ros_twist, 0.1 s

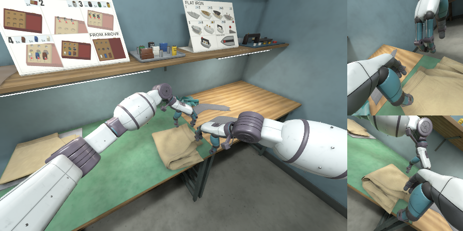R 653 -155 900, 9 7 -99, 83 55 11, 70, tips 21 13 153, 30 103 155, 6 103 154. L 825 -68 881, 3 -5 -100, -9 99 -6, 70, tips 21 -13 153, 30 -103 155, 6 -103 154. Base. Head 0 37. Camera 224 0 1403, 80 0 -60, 0 -100 0

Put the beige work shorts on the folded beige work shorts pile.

right_twist: {linear: {x: -0.012, y: 0.090, z: -0.001}, angular: {x: -0.05, y: 0.06, z: -0.63}}
right_gripper: {position: 0.070}
right_thumb: {thumb_x: 0.000, thumb_y: 0.000, thumb_z: 0.000}
right_index: {index_x: 0.000, index_y: 0.000, index_z: 0.000}
right_middle: {middle_x: 0.000, middle_y: 0.000, middle_z: 0.000}
left_twist: {linear: {x: -0.003, y: 0.093, z: 0.005}, angular: {x: -0.11, y: -0.04, z: 0.00}}
left_gripper: {position: 0.070}
left_thumb: {thumb_x: 0.000, thumb_y: 0.000, thumb_z: 0.000}
left_index: {index_x: 0.000, index_y: 0.000, index_z: 0.000}
left_middle: {middle_x: 0.000, middle_y: 0.000, middle_z: 0.000}
cmd_vel: {linear: {x: 0.000, y: 0.000}, angular: {z: 0.00}}
head: {pan: 0.00, tilt: 0.00}
